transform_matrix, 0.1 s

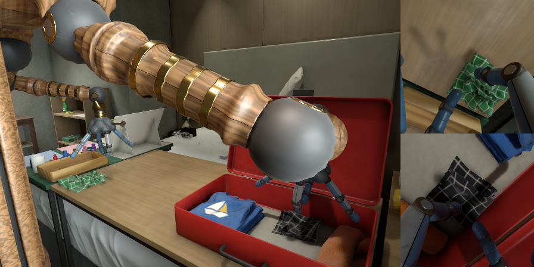R 572 -536 90, 10 11 -99, 99 2 11, 33, tips 0 -26 179, 146 0 157, 0 26 179, -146 0 157. L 444 383 138, 0 0 -100, -18 -98 0, 40, tips 0 30 179, 140 0 163, 0 -30 178, -146 0 157. Base. Camera -184 -768 502, 75 63 -23, 64 -77 -4
right matrix: -0.034 0.994 0.103 0.572 0.994 0.023 0.110 -0.536 0.107 0.106 -0.989 0.090; gripper: 0.033; thumb: 0.000 -0.026 0.179; index: 0.146 0.000 0.157; middle: 0.000 0.026 0.179; ring: -0.146 0.000 0.157
left matrix: 0.983 -0.181 -0.004 0.444 -0.181 -0.983 0.000 0.383 -0.004 0.000 -1.000 0.138; gripper: 0.040; thumb: 0.000 0.030 0.179; index: 0.140 0.000 0.163; middle: 0.000 -0.030 0.178; ring: -0.146 0.000 0.157
base: 0.000 0.000 0.000

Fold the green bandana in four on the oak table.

right matrix: -0.034 0.994 0.101 0.570 0.994 0.023 0.110 -0.536 0.107 0.104 -0.989 0.091; thumb: 0.000 -0.027 0.179; middle: -0.001 0.027 0.179
left matrix: 0.983 -0.181 -0.004 0.444 -0.181 -0.983 -0.001 0.383 -0.004 0.002 -1.000 0.138; thumb: 0.000 0.029 0.179; index: 0.146 0.000 0.157; middle: 0.000 -0.030 0.179; ring: -0.146 0.000 0.158
